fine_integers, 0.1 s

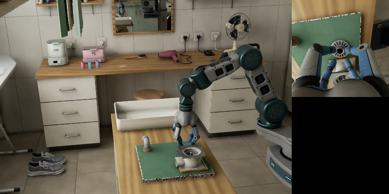R 491 -228 894, 0 0 -100, -50 87 0, 43, tips 0 -31 158, 31 0 157, 0 31 157, -31 0 158. Base. Camera 1031 1135 1675, -24 -90 -36, -96 26 -3
49104,-22775,89395,-8063,30342,36,4271,0,-3107,15753,3106,0,15749,0,3064,15732,-3080,0,15770,0,0,0

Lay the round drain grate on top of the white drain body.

49105,-22779,88836,-8196,30307,37,4247,0,-3172,15781,3106,0,15769,0,3056,15737,-3090,0,15765,6,0,1
